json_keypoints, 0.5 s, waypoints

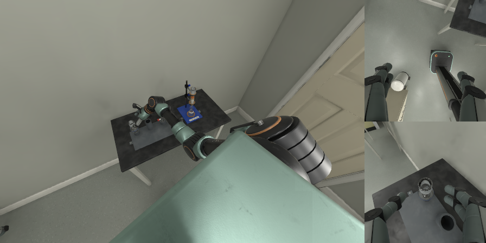R 673 -115 173, 47 53 -71, 75 -67 0, 77, tips 0 -48 145, 12 47 146, -12 46 146. L 314 327 484, 0 0 -100, 0 -100 0, 126, tips 0 75 145, 12 -74 147, -12 -74 147. Base. Camera 111 -46 799, 47 -38 -80, -63 -78 0
{"right": {"points": [616.5, -178.6, 258.6, 636.3, -83.0, 173.6, 708.8, -147.9, 173.3], "thumb": [0.0, -47.9, 145.3], "index": [11.5, 46.7, 146.3], "middle": [-11.5, 46.3, 146.4]}, "left": {"points": [313.7, 326.9, 604.2, 313.5, 253.7, 484.3, 313.6, 399.8, 484.2], "thumb": [0.0, 75.2, 145.4], "index": [11.5, -74.1, 146.5], "middle": [-11.5, -74.1, 146.5]}, "base": [0.0, 0.0, 0.000]}

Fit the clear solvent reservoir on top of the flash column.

{"right": {"points": [634.6, -158.3, 232.4, 668.3, -75.1, 147.4, 713.1, -115.1, 147.1], "thumb": [0.0, -27.3, 145.4], "index": [11.5, 26.0, 146.4], "middle": [-11.5, 25.7, 146.4]}, "left": {"points": [314.0, 327.1, 604.0, 313.9, 254.0, 484.1, 313.9, 400.1, 484.0]}}
